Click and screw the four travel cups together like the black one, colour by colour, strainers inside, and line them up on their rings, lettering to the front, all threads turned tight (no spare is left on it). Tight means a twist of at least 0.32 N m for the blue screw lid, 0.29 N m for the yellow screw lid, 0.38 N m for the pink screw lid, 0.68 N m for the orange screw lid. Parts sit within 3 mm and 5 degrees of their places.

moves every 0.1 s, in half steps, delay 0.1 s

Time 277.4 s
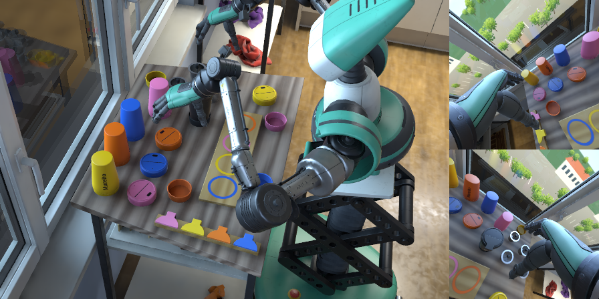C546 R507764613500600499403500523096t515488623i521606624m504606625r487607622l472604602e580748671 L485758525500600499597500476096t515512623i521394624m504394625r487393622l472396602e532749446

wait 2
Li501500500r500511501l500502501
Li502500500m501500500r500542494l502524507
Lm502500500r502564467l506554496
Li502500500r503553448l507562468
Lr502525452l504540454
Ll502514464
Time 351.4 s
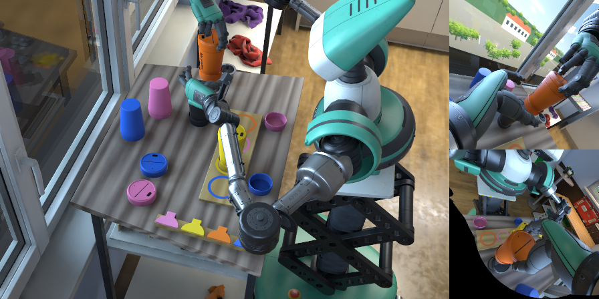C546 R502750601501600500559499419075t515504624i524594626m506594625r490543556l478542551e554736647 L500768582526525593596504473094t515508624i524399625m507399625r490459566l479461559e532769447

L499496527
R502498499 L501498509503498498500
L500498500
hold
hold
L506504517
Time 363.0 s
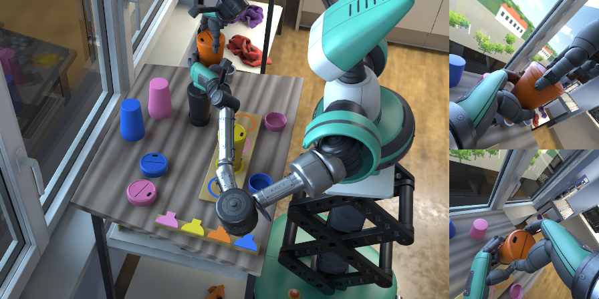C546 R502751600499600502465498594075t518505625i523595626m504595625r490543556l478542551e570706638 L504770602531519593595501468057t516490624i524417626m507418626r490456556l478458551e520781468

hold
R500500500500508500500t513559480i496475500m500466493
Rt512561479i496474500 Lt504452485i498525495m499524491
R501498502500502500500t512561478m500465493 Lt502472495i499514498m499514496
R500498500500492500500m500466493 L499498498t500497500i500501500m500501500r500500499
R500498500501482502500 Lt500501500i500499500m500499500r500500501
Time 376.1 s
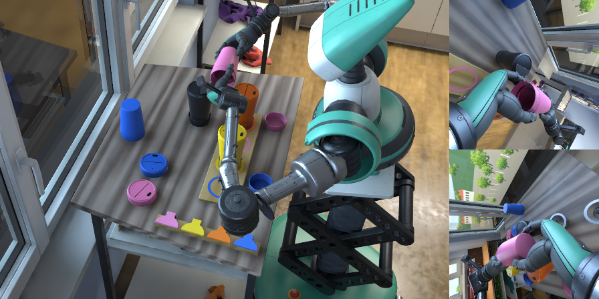C546 R517780618477499403425564518059t516509625i524583626m506584625r490543556l478542551e631765675 L513781596522498598548414487068t515495625i524411626m506411626r490459566l479461559e521773462

Rt500496499i500505500m500505500r500499501l500499501 Lt505442481i498529496m500530492r500500497
Rt500491499i500510500m500512500r500499502l500500503 Lt505442479i498532495m500532491r500500497l501499497
R502500503t500488500i500515500m500516500r500498506l500499504 L501498497r500500497
R505500518t499490500m500512500r500499504l501497504 L497490485r500500497l500500498
R508498538i499505499m500504499r500497504l501498505 L495476474r500500497l500500498
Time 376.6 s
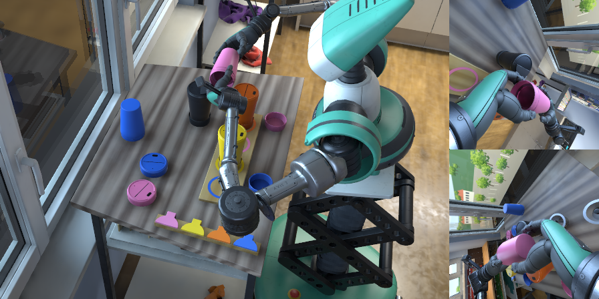C546 R517780620476499403425564518086t516498624i524599626m506600626r490541561l478541555e632765675 L513780594522498598548413487066t515492625i524411626m506411626r490459561l479460555e521772461

R514494558t500499500i499498500m500498500r500498504l500500503 L496442479501500502500e504468483
R519490573i500497500m500496500l500500503 L500414493498502508500r500499497l500499498e493456500
R522486586t500501500i500498500 L508412502494506530500t505443480i497530495e488452510
R522482586r500501501 L517430504490510554500t505444481e488456515
R519484569r500501501l501500501 L521458503488512570500t505445482i497529496m499531492r499499498l500499499e492464513
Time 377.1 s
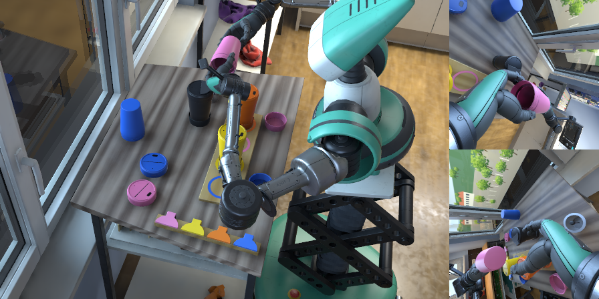C546 R521777639476500403425564518084t515497624i524596626m506597626r490539565l478539559e637767673 L514763592525507597565425489066t515492625i524412626m506411625r490459558l479460552e520762461

R512488545r500501501 L521480503485514576500t505446482i498528496m500530492
R505494523 L521492503485516579500t504448484i498527497m500529493
Rr500500501 L524496504486518578500r500499499l500499499
L524494504487522575500t504449485i498526497m500528493e499480503
L524492504486528574500e503474501
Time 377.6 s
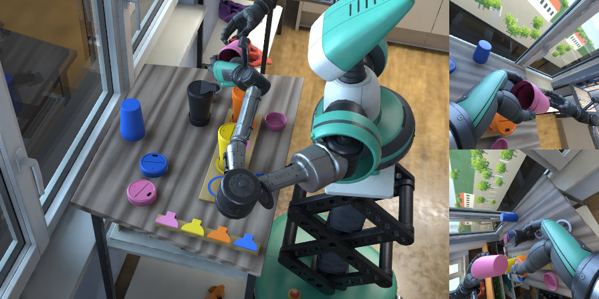C546 R523776645476500403425564518084t515498624i524597625m506597626r490540566l479539560e638768672 L519761592524535590596476484066t515493625i524412626m506411625r490458556l478458551e519758463

L524492504484534570500e504476495
L524494504484538568500e506476491
L522496505483542566500
L522496505483544566500
L523494506482548564500
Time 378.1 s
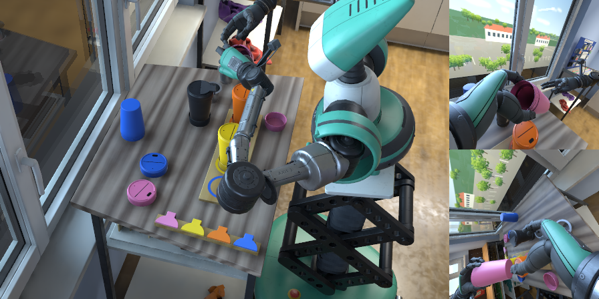C546 R523776645476500403425564518084t515498624i524597625m506597626r490540566l479539560e638768672 L525761593521563575582529452066t515493625i525412626m507411625r490457556l478458550e520751462

L525494505482552560500t505447484i497527497m499529493
Re500502500 L522496505482552550500e512438504
L519496504482550543500e514436510
L515494505483550540500e500466519
L516496506482552538500e483506533
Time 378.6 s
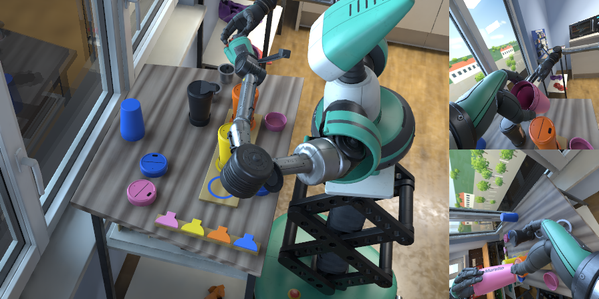C546 R523776645476499403425564518084t515498624i524597625m506597626r490540566l479539560e637768672 L530761594516584551528546416066t515493625i524412626m506411625r490457556l478458550e522737464

R500498500 L520494506482554535500
L525498505480560535500t504448485m499528493
L526496507478566536500
L529498508476570532500
L530498509474572529500e480496594
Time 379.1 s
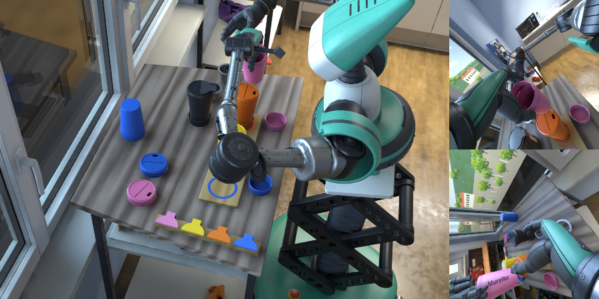C546 R523776645476500403425564518084t515498624i524597625m506597626r490540566l479539560e638768672 L536761595509596526466528410066t515493625i524412626m506411625r490457556l478458550e514742480

L532498508473574525500e489486607
L536496508473572520500e499478608
L556500509477558515500
L576502510483540511500
L582522509492522505500
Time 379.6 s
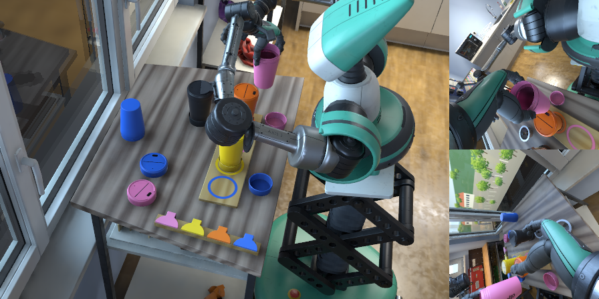C546 R523776645476499403425564518084t515498624i524597625m506597626r490540566l479539560e638768672 L548761597501600501420502440066t515493625i524412626m506411625r490457556l478458550e514737505

L573548505e503502522
L544580502500500500500
L514602500
L500614500e487548492
L500610500e490544492
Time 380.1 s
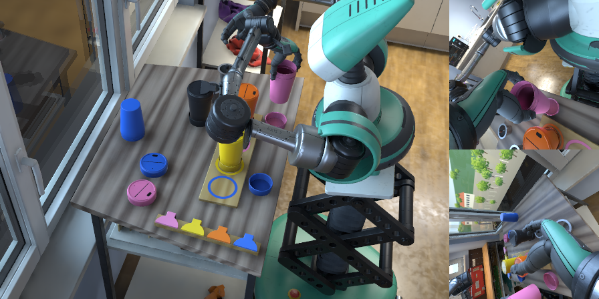C546 R523776645476500403425564518084t515498624i524597625m506597626r490540566l479539560e638768672 L558779597500600500418500443066t515493625i524412626m506411625r490457556l478458550e513742507

L502588499e493536493
L501562497e495528496
L499530498
L500510500
hold
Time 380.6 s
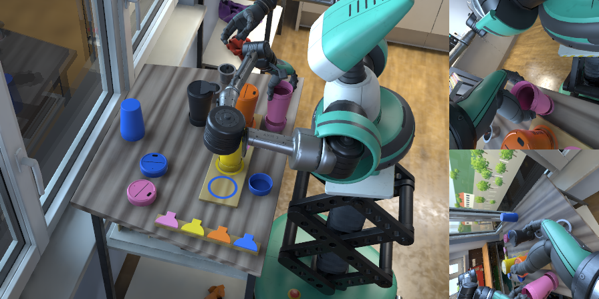C546 R523776645476500403425564518084t515498624i524597625m506597626r490540566l479539560e638768672 L558797597500600500418500443066t515493625i524412626m506411625r490457556l478458550e511750506

hold
L500502500
L498518497502500499500t503449485m501528493
L497538495
L497546495501500497500
L498546497t503446482i497528496m499530492
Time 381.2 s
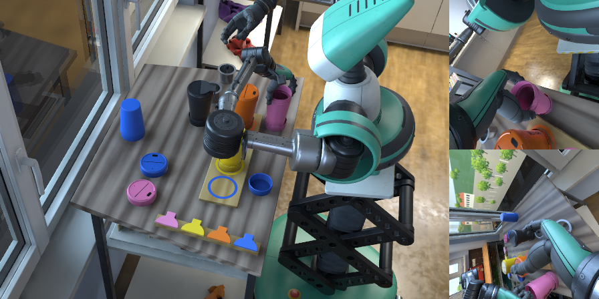C546 R523776645476500403425564518084t515498624i524597625m506597626r490540566l479539560e638768672 L558803597501600501418502443066t515493625i524412626m507411625r490457556l478458550e511754505

L496544498
L495546496t505445482m499529493
L495540496
L494528499
Lt505447484i498525497m499527494
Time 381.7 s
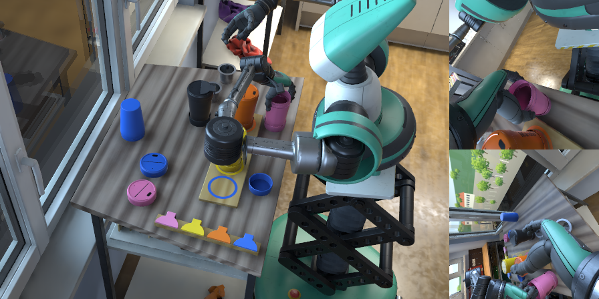C546 R523776645476500403425564518084t515498624i524597625m506597626r490540566l479539560e638768672 L558807596502600502418503443064t515492624i524413625m506412624r490457556l478458550e510757504

Lt505449485m499526495
hold
Lt504450486i498524498m500525495
R497502502502500499500t500504500i500498500m500498500 L494520499
R496506505514500496500t500509500i500492500m500492500 L497512499
R494514506526500493500t500513500i500488500m500488500 L500498500
R493524507545500488500t500513500i500489500m500488500 L500478500t505448485i498525497m500527495
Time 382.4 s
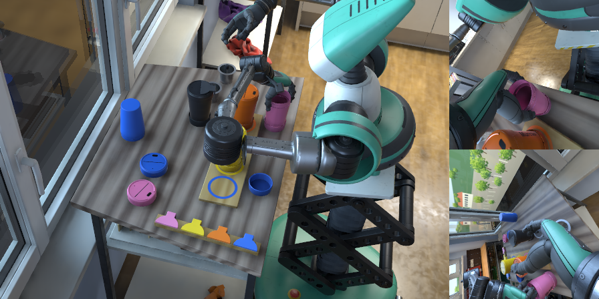C546 R523776645476504403426564520078t515501624i524594626m506594626r490540566l479539560e637768672 L558807596502600502418503443065t515492624i524413625m506412624r490457556l478458550e510757505

R491532508561500484500t500512500i500489500m500488500 L500452500t505447484i498526497m500528494e502472499
R492536510571500480500t500511500i500488500m500488500 L501420502t505446483e504456502
R491538508575500480500t500510500i500488500m500488500 L503398501e506452506
R491542508575502480500t500509500i500488500m500488500 L503388501e507452503
R488544508576502481500t500508500i500494500m500494500 L497384499e509452506
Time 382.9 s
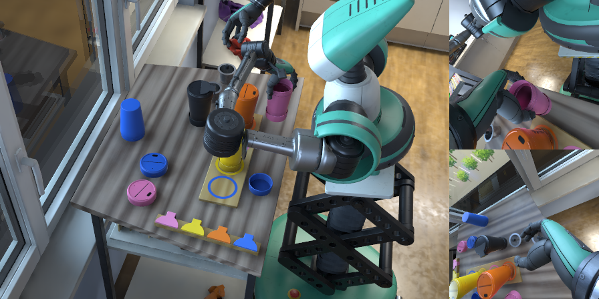C546 R521787648481555419434554552041t515519624i524575626m506575626r490540566l479539560e632763675 L558792597502600501418502443065t515492624i525413626m507411625r490457556l478458550e511750505

R489546505576500481500t500502500i500495500m500495500 L482390490e508454495
R488546503575500480500t500503500 L467402479500498500500
R489546502572502479500t500503499i500496499m500496499 L441432460500494500500
R488544500567502482500t501515496i499491498m500492497r500501498l500500498 L417466446500494500500t505447484
R490534499553500487500t500502499i500498499m500499499r500501500l500499500e428482504 L405488438500494500500
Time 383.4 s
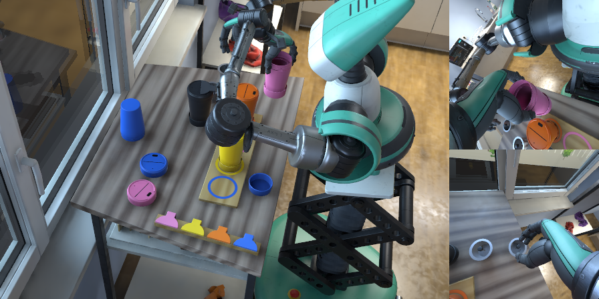C546 R518801652494597477441515580023t515527624i524566625m506565625r490540566l479539560e612756678 L549766591501600501420502441065t515492624i525413626m507411625r490457556l478458550e512741498

R494524499537500490500t500498501i500502501m500502501e451484501 L402496437500494500500
R498512501518500495500r500500501l500500501 L405500438498492501500
L406500440498492501500e505514445
L405498438498494501500e508506450
L405500438498494501500
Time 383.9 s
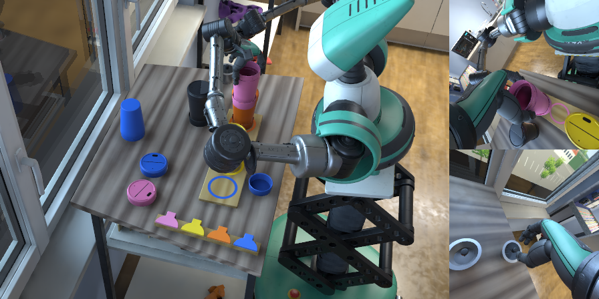C546 R517806653499600500442500581023t515528624i523566626m506566626r490541566l479539560e606754678 L524765574501600502423502436065t515492624i525413626m507411625r490457556l478458550e513745482

L405508438500494500500
L409522440500494500500
L417544446498494501500
L430568455498494501500e506526470
L444588462
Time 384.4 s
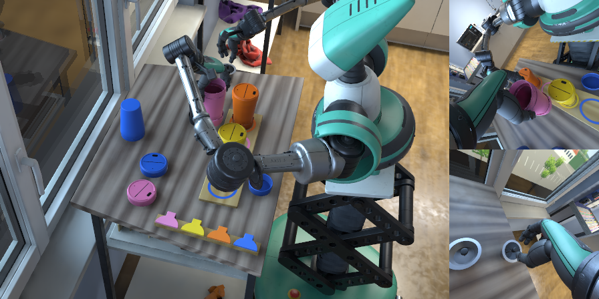C546 R517806653499600500442500581023t515527624i523566626m506566626r490541566l479539560e606754678 L503769560501600502427502432065t515492624i525413626m507411625r490457556l478458550e514750475

L454598470498498501500t506448484m499527494
L458600472498496501500
L461596473e506534484
L469576477e505524490
L477554484500498500500e503518493
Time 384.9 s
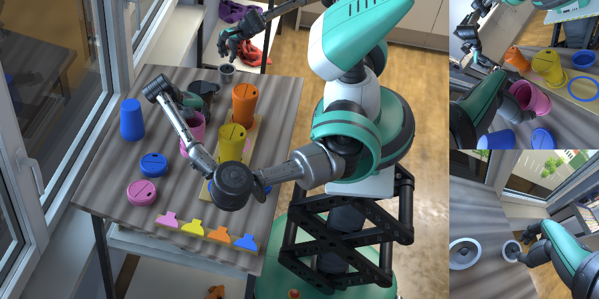C546 R517806653499600500442500581023t515527624i523566626m506566626r490541566l479539560e606754678 L490794551501600501429502430065t516492624i525413626m506412625r490457556l478458550e516760469

L488528493
hold
L500496500
hold
hold
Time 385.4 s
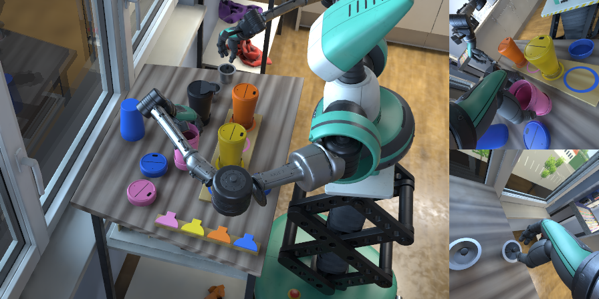C546 R517806653499600500442500581023t515527624i523566626m506566626r490541566l479539560e606754678 L487802549502600501430502429065t516492624i525413626m506412625r490457556l478458550e516762469

hold
hold
R503502501
hold
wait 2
R499518498
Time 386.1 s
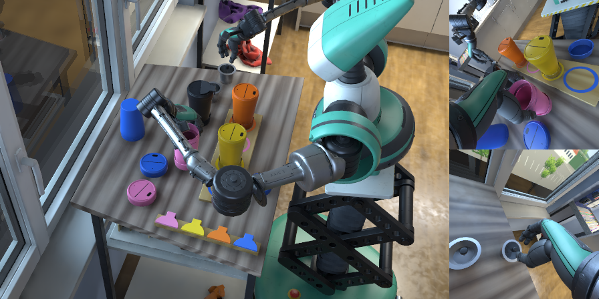C546 R518806653499600500442500581023t515527624i523566626m506566626r490541566l479539560e606754678 L487802549501600501430502429065t516492624i525413626m506412625r490457556l478458550e516762469

R501538497t500504500i500496500m500497500
R501546497t500506500i500494500m500495500 Lt504447484i497526497
R500542500i500494500m500494500
R500524500t500505500i500494500m500494500
R502508499t500504500i500494500m500494500
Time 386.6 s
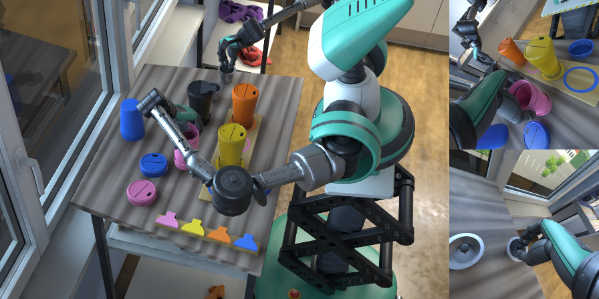C546 R517814652500600500442500581014t515532624i524561626m506562626r490541566l479539560e605756678 L487802549501600501430502429065t516492624i524413626m506412625r490457556l478458550e516762469

R502500499t500504500i500493500m500494500
Rt500505500i500493500m500494500
Rt500502499i500497499m500498499
Rt500507498i499496498m500497498r500500499l500500499
Rt501512495i498494496m500495496r500500497l500500497
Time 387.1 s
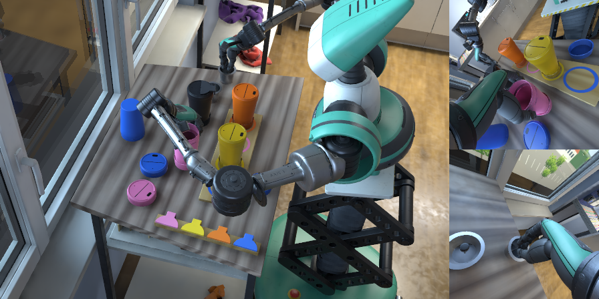C546 R517815652499600500442500581005t515535625i524555627m506556627r490541566l479539560e605756678 L487802549501600501430502429065t516492624i524413626m506412625r490457556l478458550e516762469

Rt502515495l501500497
Rt502511496i499498497m500497498r500500497 L500500500t503447484m500528494
Rt501509497r500500497l501501498 L500510500503500501500
Ri499495498m500495498l501500498 L501520502504500499500
Rr500500497l500500498 L500524500504500499500
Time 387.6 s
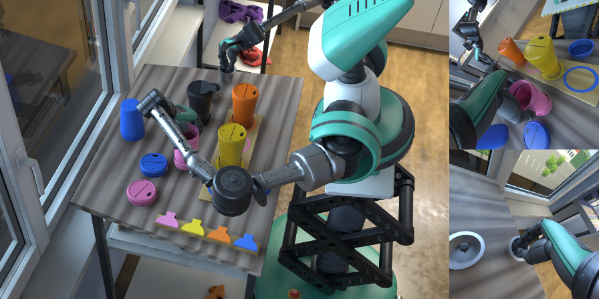C546 R518816652500600500442500581004t515537624i524555625m506556625r490541562l479539556e605756678 L487803549501600502430502429065t515492624i524413626m506412625r490457556l478458550e516763468

R499496498r500500497l500500498 L500522500504500499500t502459491i498520498m499521496
R498478494502498499500 L500516500503500501500t501485499i499507500m500508499
R495456484502494499500t501508498r500501497l500501498 Lt500501500i500499500m500499500
R487438461500488500500 Lt500501500i500499500
R479428438500482500500e463468495 Lt500501500i500498500m500498500
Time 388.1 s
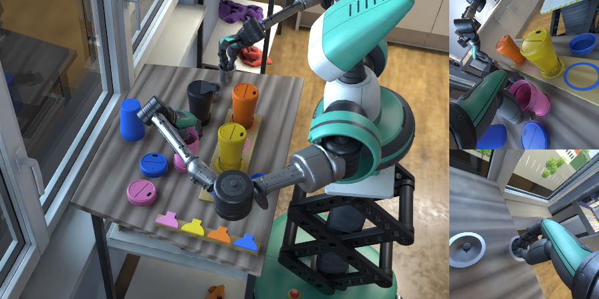C546 R517811651500600500440500580004t515536624i524555625m507556625r491541558l479540553e604755678 L487807550501600505430504429067t515494624i524412626m506411625r490457556l478458550e517765467

R475422425500478500500r499501499l500501499e454460492 Lt500501500i500498500m500498500
R476420423500476500500e449460488 Lt500504499i500494500m500495500r500501501l500501501
R476422423499478498500e450460485 Lt500511499i500489500m500490500r500503503l501503503
R473422422499478498500t502509497r500501499l500501499e448456482 L501496502t500512500i499489500m500487501r500502506l500501504
R474426419500476500500e446456476 L502478499t500508500i499492499m500491500l501502504
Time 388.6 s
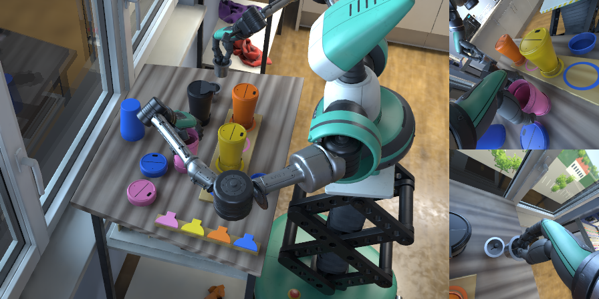C546 R512792632500600500426500568004t515536624i524555625m507556625r490542557l478541552e592746675 L487807549501600505430504429079t515499623i525405626m506405625r490459557l478459551e517765468

R473430415500474500500e444456469 L502454499t500501501i499498500m500497500r500500503l500501505
R472446409498474501500t501509497 L498434497500494500500t501503500i500496499m500497500r500500502
R469464401498472501500 L490428492500484500500r500500502l500500504
R466482396498470501500t501510497m499494497 L476450478499462498500i500499499m500498500r500500502l501500502e514476470
R466494393500468500500t501511496i498494498 L462482463498440497500i500501500m500501500r500500502e525484450
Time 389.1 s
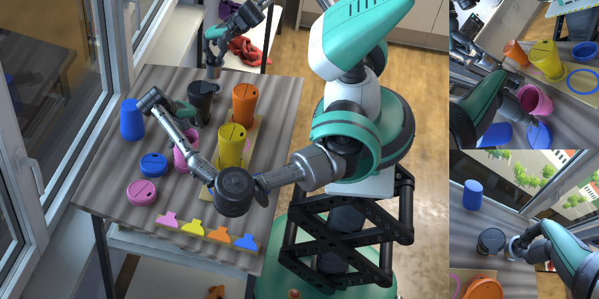C546 R505776609500600500413500549004t516536624i524555625m507556625r490543556l478542551e577736667 L486796549501600505433504426096t515509624i524395625m506394626r490460563l478461558e517761467

R465498391500468500500t501512496m499493497 L454500456496428498500m500502500r500500502
R465500391498468501500e440486444 L454504456497426499500r500500502
R466502393498468501500e443490442 L456512457497426499500
R467500395498468501500e446492439 L456524457499424498500
R466498393498468501500 L454536458498424501500
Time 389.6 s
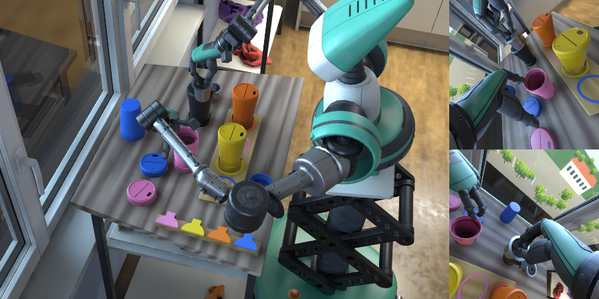C546 R496776580501600500402501522003t516537624i524555626m506555625r490543556l478542551e560731652 L475795538501600502488502401096t515510624i523400626m506395625r490460566l479461559e525759453

R465500394498468501500 L456548457498426501500
R466506396498468501500 L456558457497426499500
R468510404498472501500e460510435 L454562456497426499500
R476524434498480501500e474510457 L457560459498428501500
R489536469 L462556463498434501500
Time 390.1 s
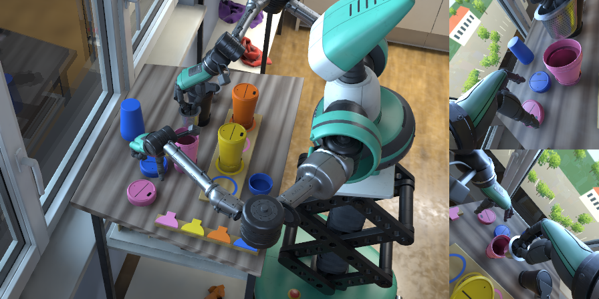C546 R488777553501600500400501494003t516537624i524555626m506555625r490543556l478542551e547732634 L463807527501600501553500415096t515510624i523400626m506395626r490460566l479461559e533760445

R497526492 L471542474498450501500
L480530484498466501500
R499500503 L490514492498482501500
hold
R501500502500498500500t500511496i498493497m500494497
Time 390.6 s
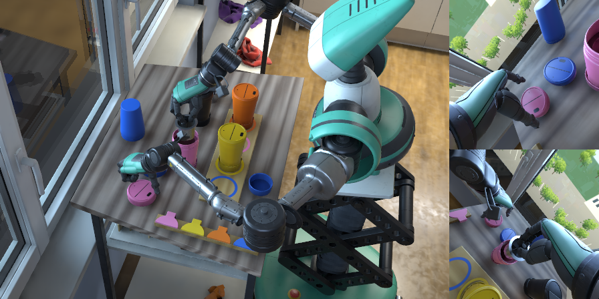C546 R487782548501600499400501490003t516537624i524555626m506555625r490543556l478542551e545734631 L456817520500600500582500443096t515510624i523400626m506395626r490460566l479461559e534762444

hold
R500498500
R500500500501500502500 L501504502
R500516500504500507500 L500522500
R499534503507500510500 L502542499t500495501i500498499m500502500e498504501
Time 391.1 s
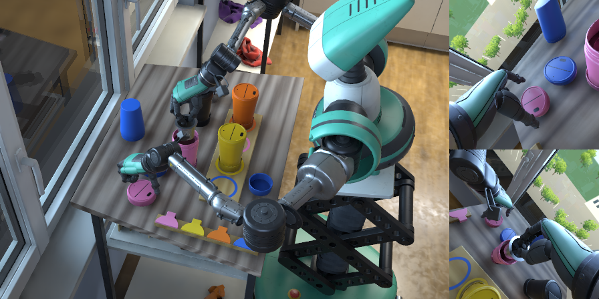C546 R487782548500600500401500489004t516536624i524555625m506555625r490543556l478542551e545734631 L456817520500600500582500443096t515510624i523400626m506395626r490460566l479461559e533762444

R501556502504500507500 L502550499t500490501i500504499m500508500
R499568503e494520502 L500542500t500487501i500507499m500511500
R500562500 L500526500t499489500m500511500
R502546499 Lt499497500i500504500m500512500
R502536499 Lt499500500i501500500m500500499
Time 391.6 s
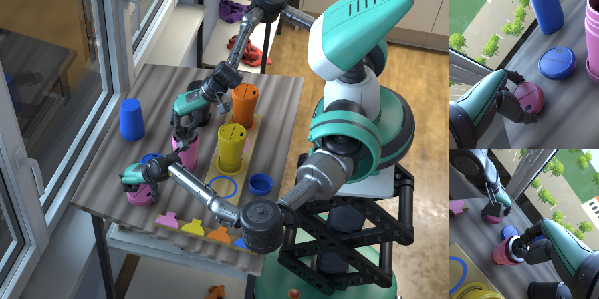C546 R486795549496600503401496489004t516536624i524555625m506555625r490543556l478542551e544738631 L456827520500600500582500443079t516500625i523406625m506405625r490460566l479461559e533763445

R500528500t499509497i499495498m500496498 L500502500t501478500i500511501m500510499r500500499l500499499
R500518500t500503499i500498499m500499499 Lt503452494i499522500m500519498r500500497l500500498
R500508500t500499500i500501500m500501500 L500496500t505437484i498531498m499529495l501500497
Rt500499500i500501500m500501500 L500478500t505440484i497531497r500500497l501500497
Rt500498500i499502500m500502500 L500452500t505440483i497533497m499531494r500500497
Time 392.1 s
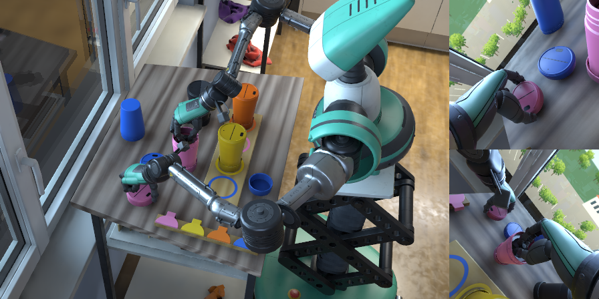C546 R486802549496600503401496489005t516536624i524556625m506556625r490543556l478542551e543742631 L456828520500600500582500443075t515497625i524408626m506407625r490460563l479461557e533764445

Rt500498500i500502500m500503500 L500420500l500500498
R500496500t500497500i500503500m500503500 L500400500r500500497l500500498
R500476500m500503500 L501388502
R502456503t501500500 L501386502i497533496r500499497l500499498
R510448527t500501500 L502386503499496498500e494466506
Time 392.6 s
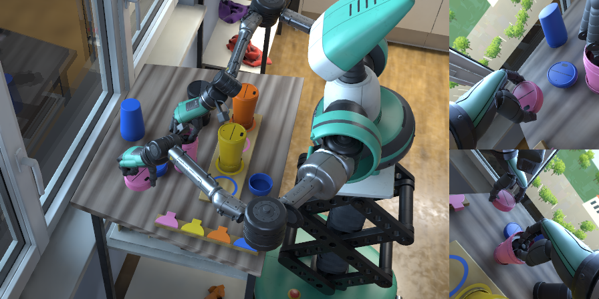C546 R486799549496600502401496489013t516532624i524559625m506560625r490543556l478542551e544740631 L456804520500600500582500443074t515496625i524408626m505407625r490460559l479461554e534758444

R519450552i500502500m500502500r500498503l500500502e532474549 L508390509499488498500e490464511
R529458577t499500500r500498506l501498505e545478569 L524410525500464500500r500499498l500499498e488468515
R534468592r500498506l501497505e555488581 L538436537500442500500e482468524
R538476599t499499500r500500503l501498505e565498584 L547468546500426500500
R537476600r500500502l500500503e571504583 L549490549499422498500r499499499l500499499
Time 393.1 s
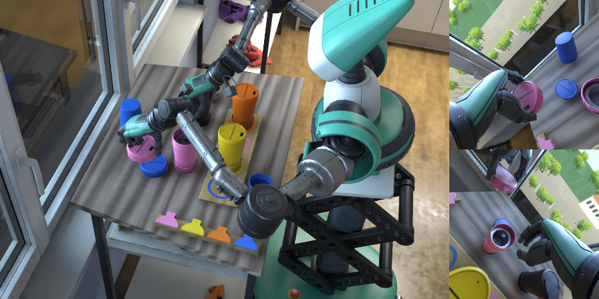C546 R491789564495600502401495489014t515533624i524561625m506562625r490540561l479540555e552736645 L460783524500600500593500464074t515496625i523408625m505407625r490459557l478459551e531751447

R536476599r500500502l500500502e576508577 L550500551499420498500
R534476597r500499503l500500502e580506567 L550500551498420501500
R536480596r500500502 L552504550497418499500
R533476591r500500502 L552498550499420498500e462456599
R529484574l500499501 L553502552499420498500
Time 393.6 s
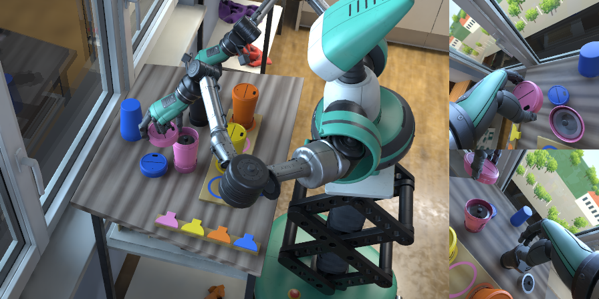C546 R500783590495600502401495489015t515532624i524562625m506562625r490540565l479540559e572738665 L473781537500600500594500535074t515496625i523408625m505407625r490458556l478458550e520744464

R519486552r500500501 L550506548497420499500
R507492526 L546530544499426498500e504420602
L538550537499438498500e515422588
L523554521500460500500e510460556
L511550510502482499500e501492531
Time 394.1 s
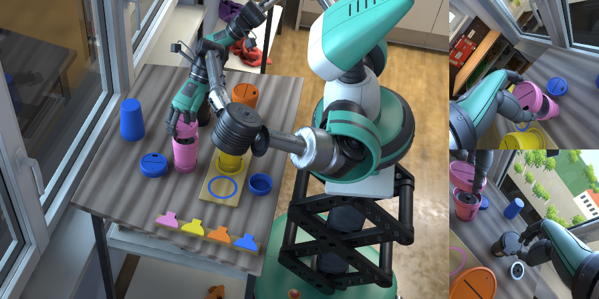C546 R504780602495600503401496489015t515532624i524562625m506562625r490540566l478539560e583741671 L486788550501600499549501587073t515496625i523408625m505407625r490458556l478458550e517728492

L503530501e501496509
hold
hold
hold
L500500500
